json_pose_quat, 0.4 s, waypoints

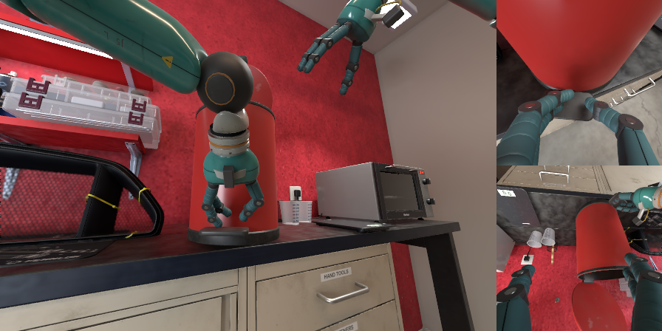R 417 -351 1298, 70 10 -70, -14 99 0, 126, tips 0 -76 145, 12 74 146, -12 74 146. L 505 -159 987, 62 -30 -72, -43 -90 0, 23, tips 0 17 146, 12 -16 147, -12 -32 152. Camera 172 -35 1012, 89 -41 21, -42 -91 0
{"right": {"position": [0.417, -0.351, 1.298], "rotation": [0.384, -0.064, 0.921, 0.025], "gripper": 0.126, "thumb": [0.000, -0.076, 0.145], "index": [0.012, 0.074, 0.146], "middle": [-0.012, 0.074, 0.146]}, "left": {"position": [0.505, -0.159, 0.987], "rotation": [0.084, 0.906, -0.203, 0.363], "gripper": 0.023, "thumb": [0.000, 0.017, 0.146], "index": [0.012, -0.016, 0.147], "middle": [-0.012, -0.032, 0.152]}}

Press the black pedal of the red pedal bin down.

{"right": {"position": [0.417, -0.351, 1.296], "rotation": [0.381, -0.063, 0.922, 0.025], "thumb": [0.000, -0.075, 0.145], "index": [0.012, 0.073, 0.147], "middle": [-0.012, 0.074, 0.147]}, "left": {"position": [0.478, -0.121, 1.026], "rotation": [0.084, 0.906, -0.202, 0.363], "gripper": 0.031, "thumb": [0.000, 0.028, 0.146], "index": [0.012, -0.028, 0.147], "middle": [-0.012, -0.028, 0.147]}}
